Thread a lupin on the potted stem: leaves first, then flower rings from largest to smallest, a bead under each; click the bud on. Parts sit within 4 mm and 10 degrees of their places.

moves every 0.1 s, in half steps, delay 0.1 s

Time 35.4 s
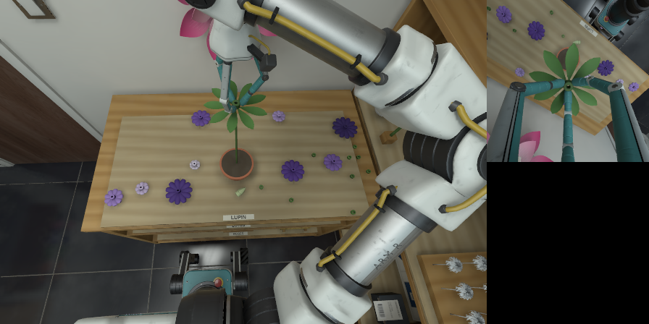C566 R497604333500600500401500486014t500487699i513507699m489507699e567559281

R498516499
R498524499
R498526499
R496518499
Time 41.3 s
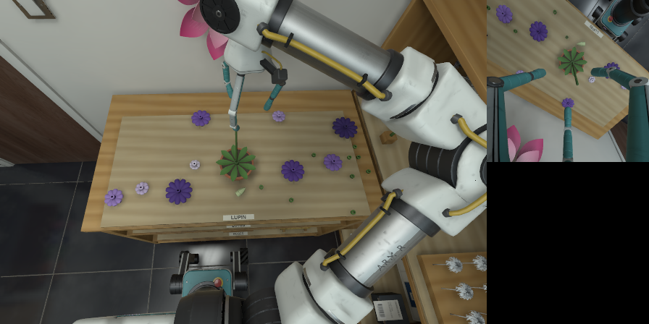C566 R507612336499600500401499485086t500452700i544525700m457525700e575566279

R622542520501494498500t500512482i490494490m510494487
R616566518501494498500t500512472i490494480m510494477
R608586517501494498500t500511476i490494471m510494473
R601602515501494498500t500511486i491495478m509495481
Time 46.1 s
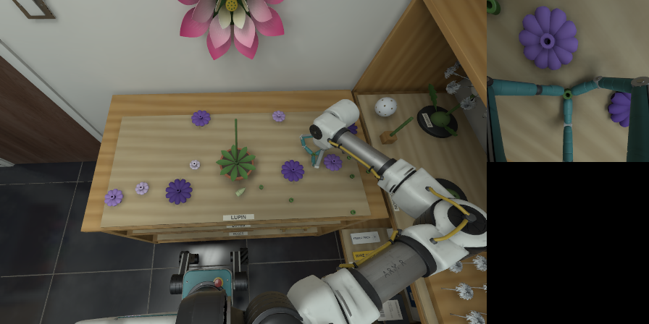C566 R574709348500600500405500468012t500487667i511506667m489506667e601611263

R487420496500502500500
R473394493500504500500
R456374492
R444364490500506500500e497462503
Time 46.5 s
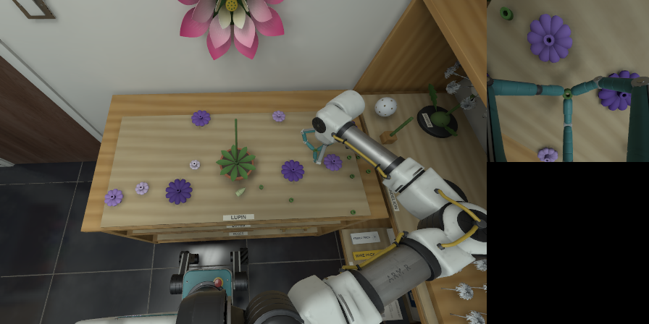C566 R570695348500600500405500470012t500487667i511506667m489506667e602608261

R437362487500506500500
R429362485498506499500
R427362484498506499500
R424364483498506499500
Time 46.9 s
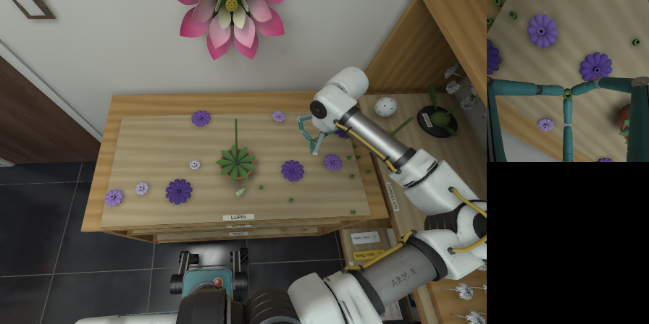C566 R562675346500600500404500472012t500487667i511506667m489506667e601603262

R421366484500506500500e480450523
R415370482500506500500e473444529
R409374482500506500500e468438532
R401382480498506499500
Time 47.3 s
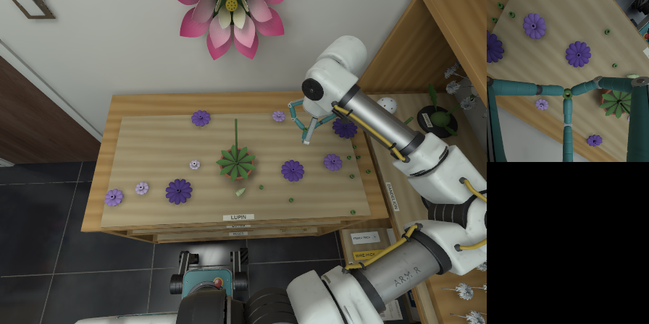C566 R547652343500600501403500476012t500487667i511506667m489506667e597592267

R395386480497506501500
R389392478497506501500
R384400476499508502500i499498499e449436538
R377410476e443432538
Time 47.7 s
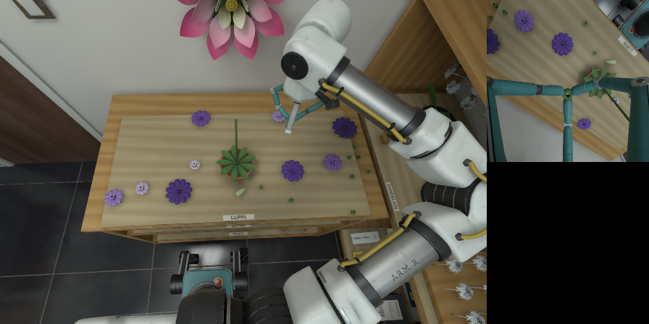C566 R530634340500600500402500480012t500487667i511506667m489506667e589582273

R372416474500506500500
R370426473500506500500
R372436474500506500500
R386450476499506502500e439452532
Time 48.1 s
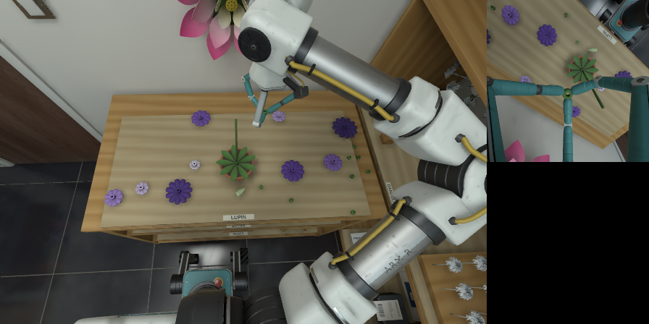C566 R510622336501600500401501483012t500487667i511505667m490506667e578571280

R407462481e450462523
R436474485
R463486490
hold
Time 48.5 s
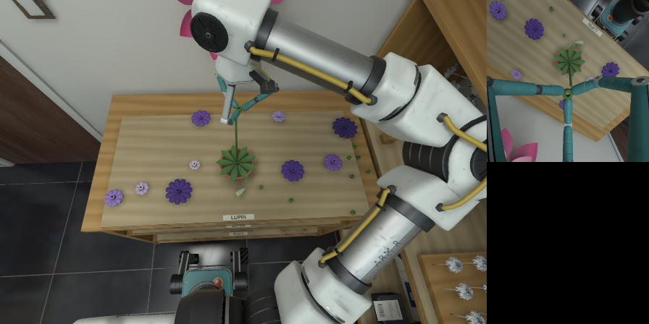C566 R497617334500600500401500485012t500487667i511505667m490506667e571565283

hold
hold
hold
hold
R497514497
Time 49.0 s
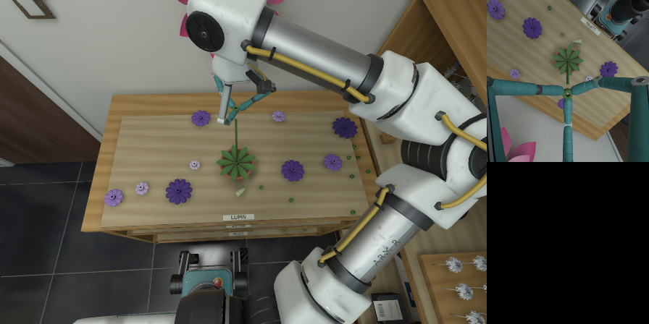C566 R497617334500600500401499485012t500487667i511505667m490506667e571565283

R496530499
R496544499
R498546499
R496540499
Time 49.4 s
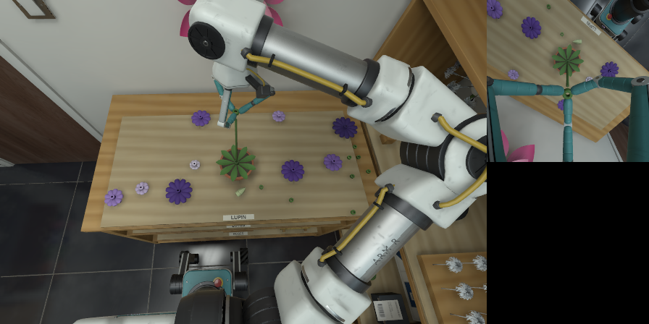C566 R497622334500600500401500485012t500487667i511505667m490506667e572568284

R497532497
R497530497
R499538497e511514499
R499558497
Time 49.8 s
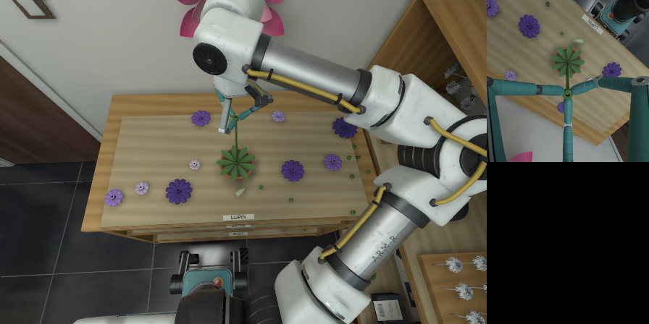C566 R497628334500600500401500485012t500487667i511505667m490506667e573570284

R498578499
R497592497
R497594497
R499584497t500502499i498500500m500499500e511536510
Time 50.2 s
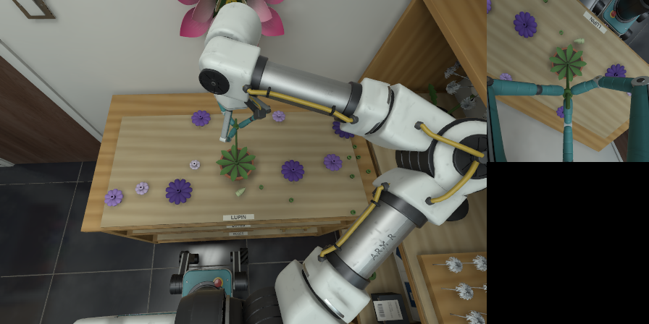C566 R497639334500600500401500485012t500487667i512505667m490506667e574574285

R499566497
R499538497
R497518497
hold
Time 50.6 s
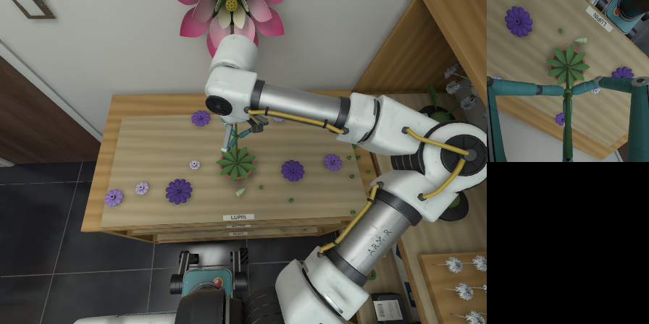C566 R497651334500600500401500485013t500487667i511506668m489506667e576578287

hold
hold
R498484499t500501500m501500500
R498466499t500501500i500500501m501500500
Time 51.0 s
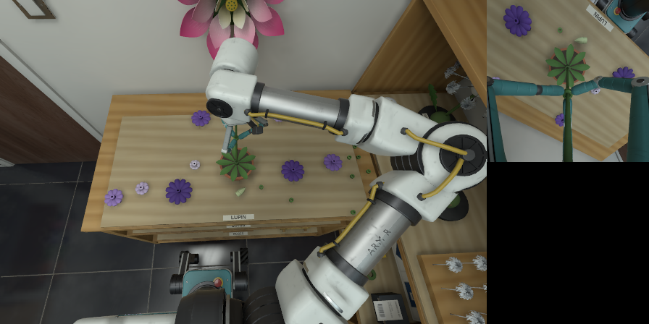C566 R497652334499600500401499485013t500487667i511506668m489506667e576578287

R498434499t500499500i501501500m499501500
R497408497t500498500i502501500m498501500e489464488
R497384497t500497500i502501499m497501500e486454485
R499372497t500497500i503501500m497501500e482450484
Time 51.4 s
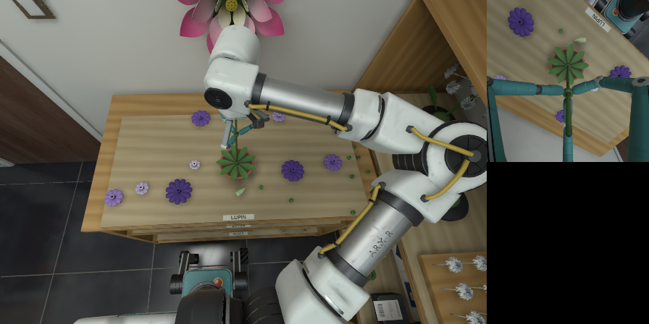C566 R497644334499600500401499485015t500486667i512507668m488507668e575576286

R504382499t500496500i504503500m495503500
R514404503
R540436513
R569462527t500499501
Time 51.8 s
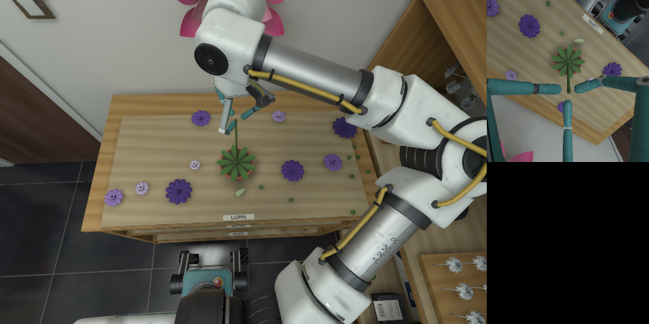C566 R498624334499600500401499485026t500481667i517510668m483510668e573568283

R601488538e541528478
R621508547t500499500e548538476
R631526550e551544473
R635536552501500498500e550552477
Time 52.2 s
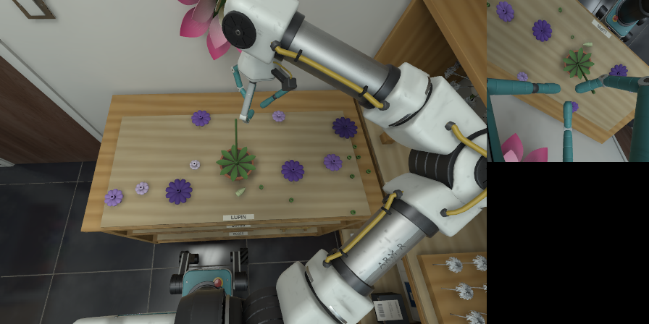C566 R514622341499600500401499485027t500480668i517510668m482510668e580573279

R633546551e545552479
R629554550e540550482
R624564546
R619570546
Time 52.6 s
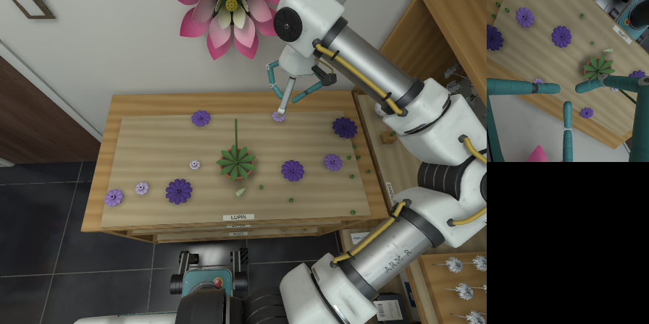C566 R535630350499600499401499485027t500480667i517510668m482510668e587581276

R618576546
R616580545
R612584542e518542496
R611588541
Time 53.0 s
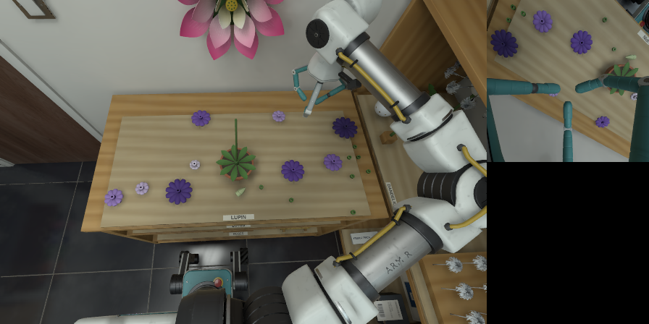C566 R555642358499600499401499485027t500480667i517510668m482510668e591589275

R609590541
R608592543
R607596540
R605596539e494538523
